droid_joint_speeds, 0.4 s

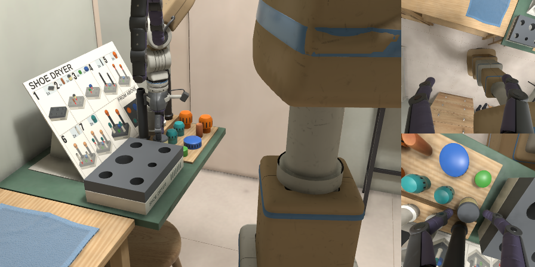R joints 64 38 -122 62 -38 2 27, 361 -407 56, 0 0 -100, -6 100 0, 57, tips 0 -37 146, 0 36 147. L joints 128 36 -90 134 -84 38 -80, 266 222 502, 0 0 -100, 0 -100 0, 126, tips 0 75 146, 0 -74 147. Torso joints 666. Base. Camera 169 769 666, 5 -89 -45, -100 -6 -1

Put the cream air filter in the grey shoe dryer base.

[-0.01, 0.00, 0.00, -0.01, 0.01, 0.00, 0.00, 0.62, 0.000, 0.012, -0.001, 0.000, -0.014, 0.000, 0.00, 0.00, 0.00, 0.00, 0.00, 0.00, 0.00, 0.00, 0.000, 0.000, 0.000, 0.000, 0.000, 0.000, 0.000, 0.000, 0.000, 0.000]
